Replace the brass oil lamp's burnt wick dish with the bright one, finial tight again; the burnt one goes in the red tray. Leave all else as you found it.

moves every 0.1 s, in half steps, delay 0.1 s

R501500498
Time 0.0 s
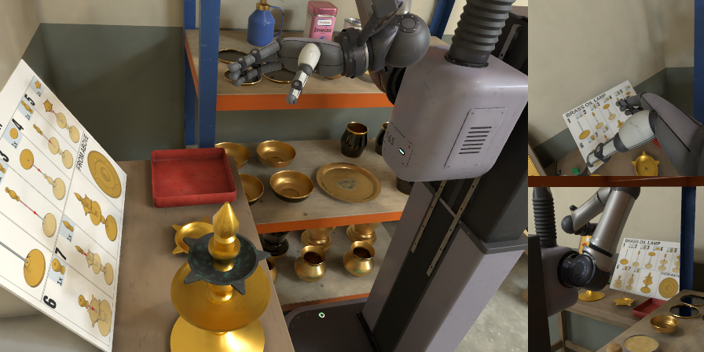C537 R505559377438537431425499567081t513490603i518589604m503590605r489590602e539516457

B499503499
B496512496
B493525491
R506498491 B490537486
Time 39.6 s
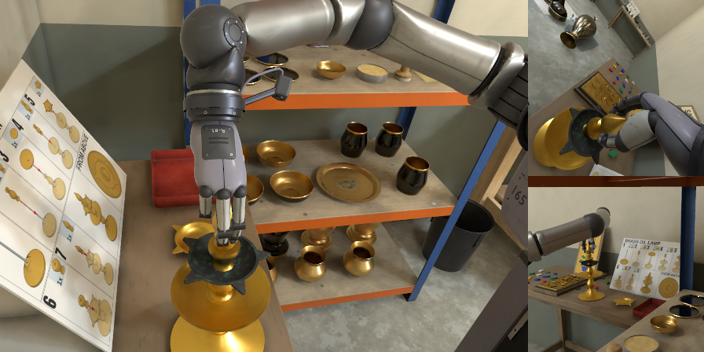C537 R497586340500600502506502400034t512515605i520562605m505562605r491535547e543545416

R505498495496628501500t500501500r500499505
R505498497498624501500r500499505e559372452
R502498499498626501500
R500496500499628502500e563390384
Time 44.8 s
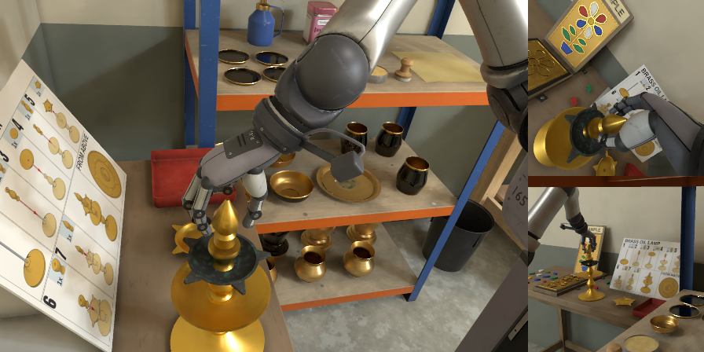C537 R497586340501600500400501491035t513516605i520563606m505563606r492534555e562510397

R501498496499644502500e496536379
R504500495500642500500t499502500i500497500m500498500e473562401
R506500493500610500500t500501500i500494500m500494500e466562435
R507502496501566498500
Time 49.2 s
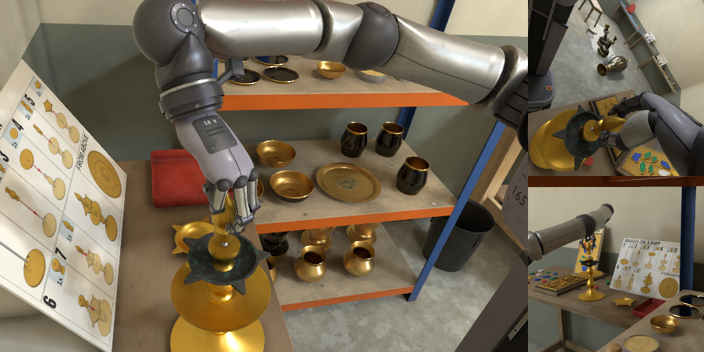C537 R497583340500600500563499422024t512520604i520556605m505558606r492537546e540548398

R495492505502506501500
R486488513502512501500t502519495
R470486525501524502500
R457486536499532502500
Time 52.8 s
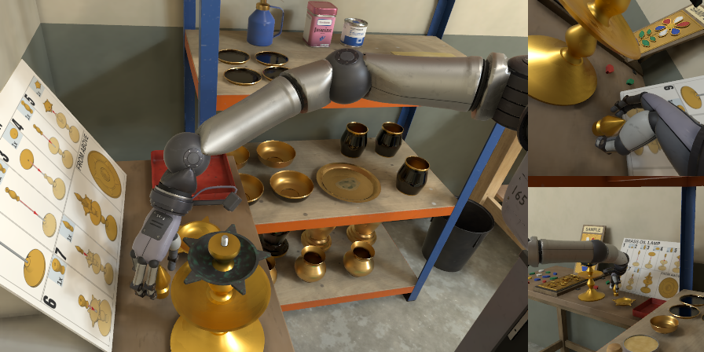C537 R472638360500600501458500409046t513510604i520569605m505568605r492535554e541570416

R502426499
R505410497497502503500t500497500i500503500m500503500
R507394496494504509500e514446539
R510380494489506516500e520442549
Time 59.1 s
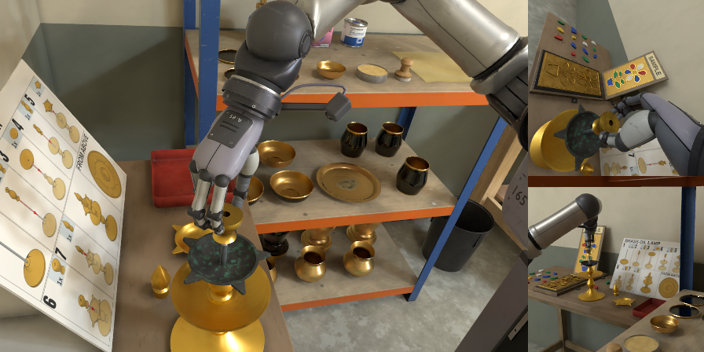C537 R496583340500600500446500416029t513519604i520561605m504560604r492536547e551529420

hold
R502498499
hold
hold
R502496499
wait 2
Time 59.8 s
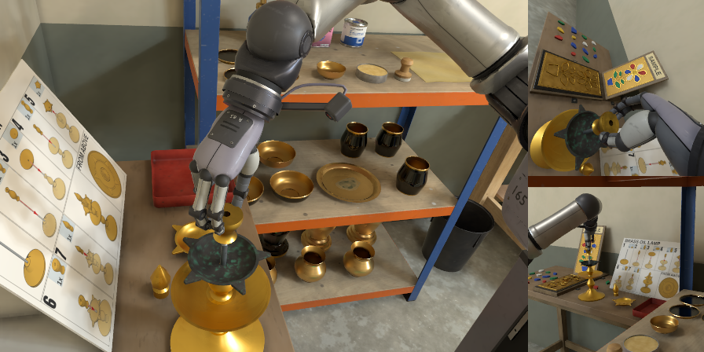C537 R497583340500600500446500416030t512519604i520561605m505561605r492536547e551529420

R502498499
hold
Rt502517496i499491498m500493498
R503496503t502520495i499489498m500491497
R506492516500502500500t502521494
R509486534500504500500
R514486556500508500500i499489497e524498548
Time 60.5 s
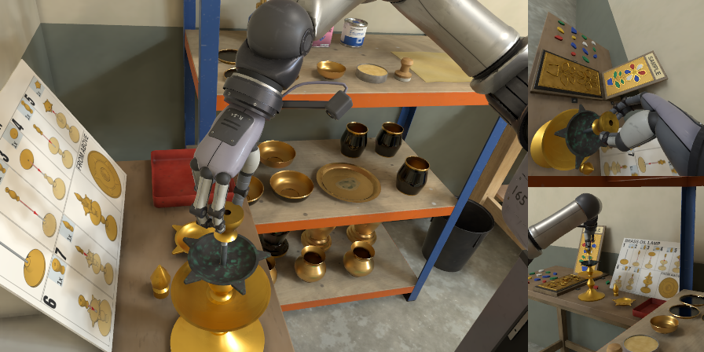C537 R497583341500600500446500416029t512519604i520561605m505561605r492536547e551529421

R517486575502510501500e535500563
R521494597502510501500
R526502611502512501500
R527518615500512500500
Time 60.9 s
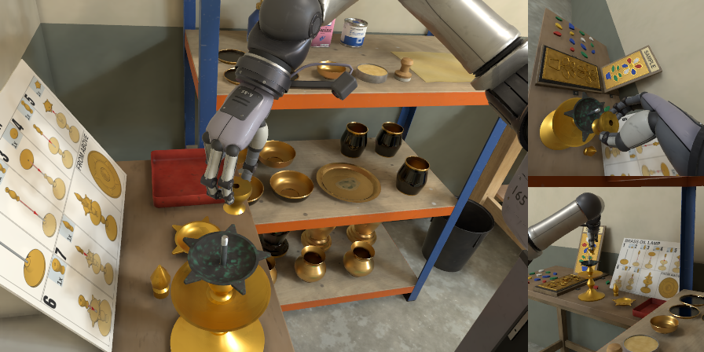C537 R499581353500600500442500419029t512519604i520561605m506560605r492536547e557529431

R525540606501514498500
R520570580501512498500e535538561
R513596551501512498500e515538537
R508616525500510500500e496534515
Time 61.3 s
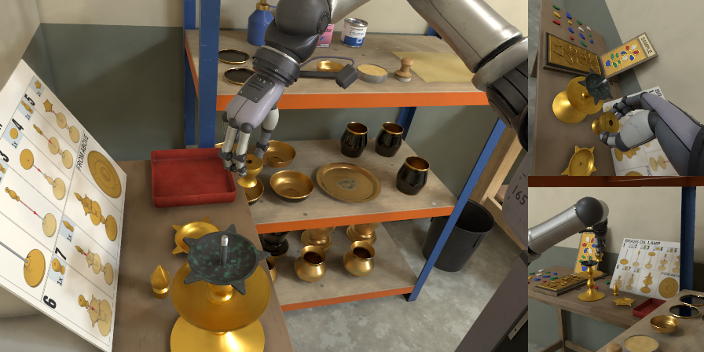C537 R503587371500600500436500423029t512519604i520561605m506560605r492536547e566533444

R504626509502510501500e482528499
R504628501502510501500
R502628499500508500500
R502626499500508500500
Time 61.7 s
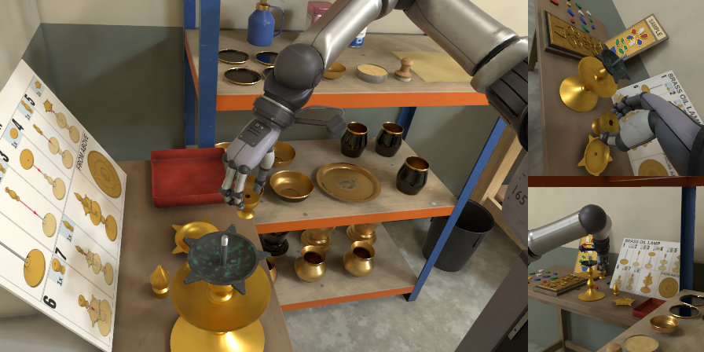C537 R503607375500600500431500428029t512519604i520561605m506560605r492536547e563538446

R502620499500508500500e462544479
R504600499
R502576499500504500500
R502554499t503520494
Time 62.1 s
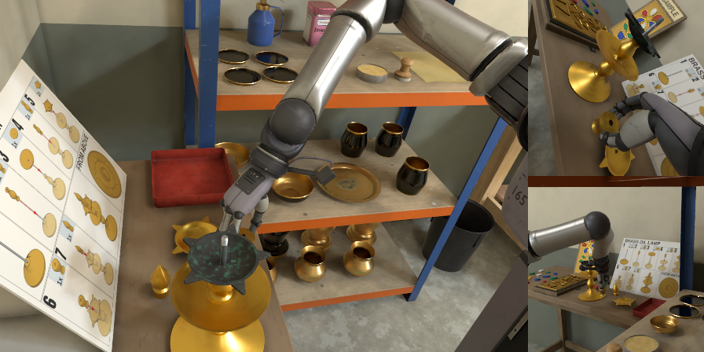C537 R503628375501600500428501431029t512519604i520561605m506560605r492536547e557544442

R502540499499502502500
R502532499
R502528499500502500500t502515496i498491498m500493497
R501518498500502500500t500505499i499497499m500498499
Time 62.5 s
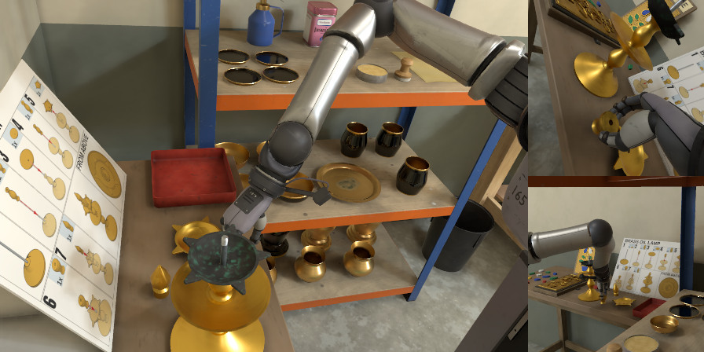C537 R504637375500600500427500432029t513519604i520561605m506560605r492536547e555550441

R501508498500504500500t499499500i500501500m500501500
R501502498t499498500i501502500m500502500
Rt500497500i500503500m500503500
Rt500496500i500504500m500504500
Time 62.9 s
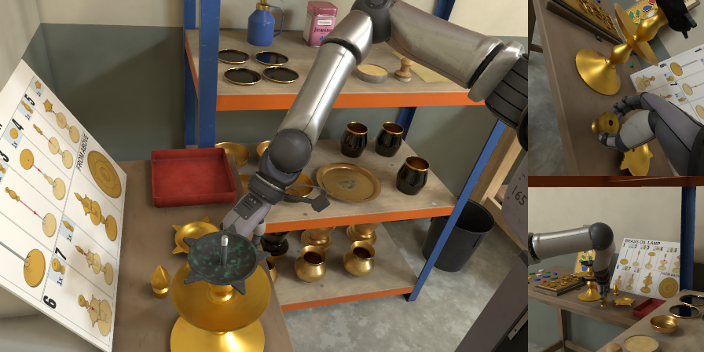C537 R504639375500600500426500433033t513517604i520563605m506562605r492536547e554552441

Rt500490500i500509500m500510500r500499504
Ri500507500m500508500
Rt500494500r500499504
Rr500499504
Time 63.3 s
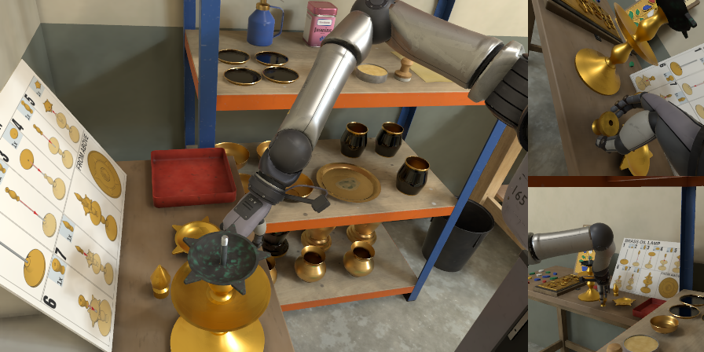C537 R504639375500600500426500433048t513509605i520570605m506570605r492535550e554552441

R502488499r500499504
R502470499
R502450499497498503500t500509500i500491500m500492500r500500502
R505436495492498508500t500512500i500487500m500488500
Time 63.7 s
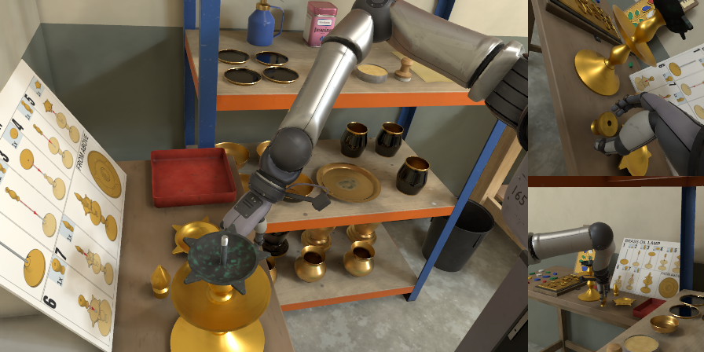C537 R504637375500600500426500433052t513507604i520571605m506572605r492534554e555551442

R508432494484496514500t500512500i500488500m500488500
R511432491476494520500i500496500
R511436489470492525500t500505499i499498500m500498500
R512440487467492528500t500501500i500497500m500498500
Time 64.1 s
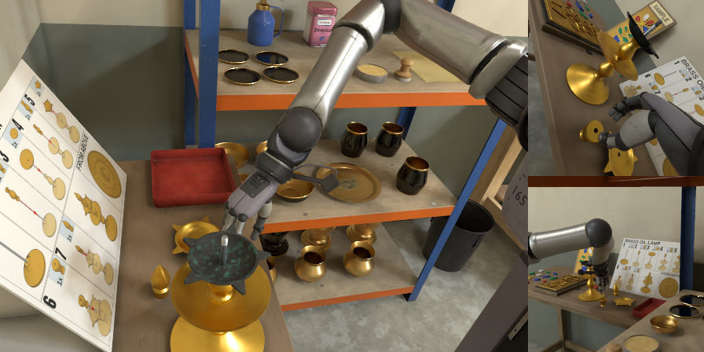C537 R504627374493599492427490432028t513519605i520559605m506559605r492534555e560549447

R512444485465492530500i500499500m499500500
R511446484465492530500t501507498i500496499m500496499r500500499
R511450484465492530500t500502500i500498500m500498500r500499500
R509454482465492530500t500505499i500498500r500500499
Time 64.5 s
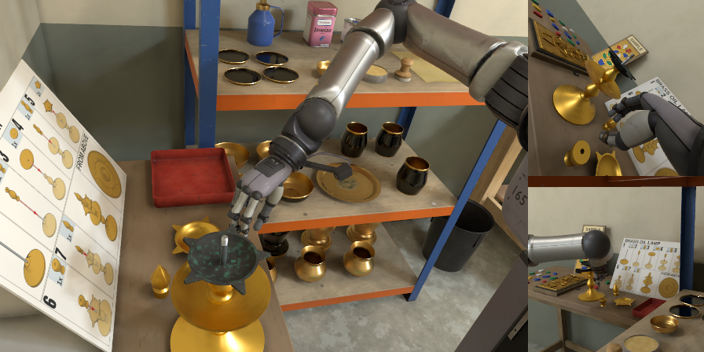C537 R506617371478593472435464433024t513521604i520557605m505558605r492534555e570557456

R509462482467492528500t501510498i499495499m500496499r500500498
R509468484472492526500t500501500i500499500m500499500r500500501
R506474485475494524500t500507498i499496499m500496499r500500499
R505476483475494522500t499494502i500503501m500501501r500500502
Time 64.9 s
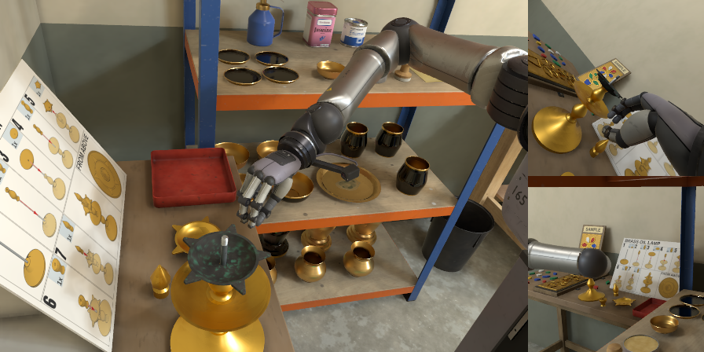C537 R507609367465582454445442439012t514529603i519553604m505554604r492534554e576569460

R505476483473494524500r500500501
R503474480470494525500i501503501m500502501
R503476480467494528500
R502476478465494530500
